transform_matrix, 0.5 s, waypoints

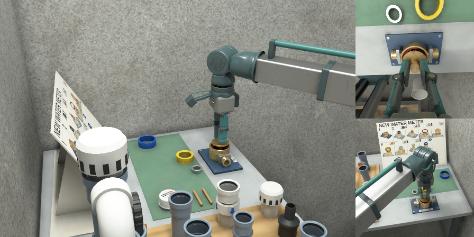R 533 -551 83, 0 0 -100, 1 -100 0, 19. Camera 924 369 594, -25 -87 -42, -96 28 -1
matrix: 1.000 0.008 0.000 0.533 0.008 -1.000 -0.002 -0.551 0.000 0.002 -1.000 0.083; gripper: 0.019

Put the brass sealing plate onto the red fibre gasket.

matrix: 1.000 0.008 -0.001 0.535 0.008 -1.000 -0.002 -0.551 -0.001 0.002 -1.000 0.074; gripper: 0.014
